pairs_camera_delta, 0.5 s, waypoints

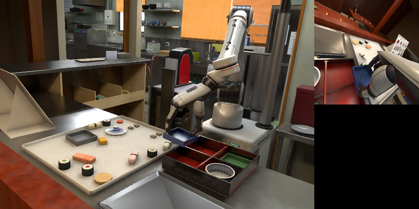R 100 106 994, -9 96 27, -99 -5 -14, 40, tips 25 31 173, 21 124 179, 9 62 106, -14 57 94, -30 56 85. Base. Camera 1407, 5 -96 -28

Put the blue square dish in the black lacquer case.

position x=+95 y=+13 z=+11 rotation rx=+0.2 ry=+1.9 rz=-0.8 grip=+59 thumb thumb_x=+0 thumb_y=-39 thumb_z=-1 index index_x=-1 index_y=+40 index_z=-10 middle middle_x=+0 middle_y=+0 middle_z=+0 ring ring_x=+0 ring_y=+1 ring_z=+0 little little_x=+1 little_y=-1 little_z=+0
